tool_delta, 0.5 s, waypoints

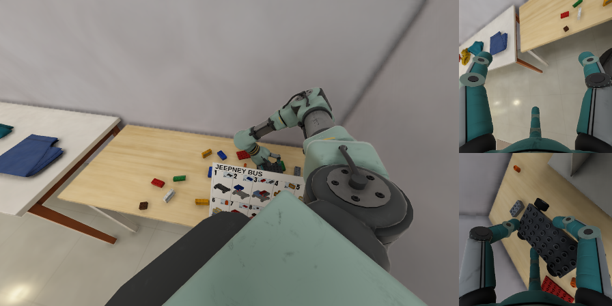R 216 647 468, 67 74 -4, -74 67 4, 64, tips 0 -38 147, 37 19 147, -37 19 147. L -562 268 -135, -16 66 73, 99 12 11, 142, tips 0 82 147, 71 -41 147, -71 -41 147. Base. Head -41 49. Camera 764, 0 76 65, 100 0 0

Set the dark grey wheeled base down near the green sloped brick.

R500500500500499501486t500500500i467496491m532496491 L500500500 B516511502
